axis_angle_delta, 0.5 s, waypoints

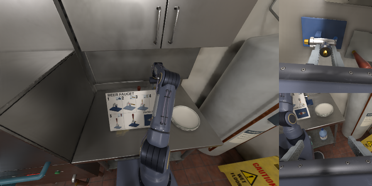R 280 -171 424, 17 81 -56, 98 -20 0, 110. L 194 752 144, 0 0 -100, -100 -1 0, 26. Base. Head 84 42. Camera -21 84 706, 8 74 -67, 99 -10 0

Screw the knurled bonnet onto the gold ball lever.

right position: 0.0 0.1 0.0
left position: 0.1 0.1 -0.1; rotation: -0.77 0.64 0.05 0.2; gripper: 0.0
base: 0.0 0.0 0.0
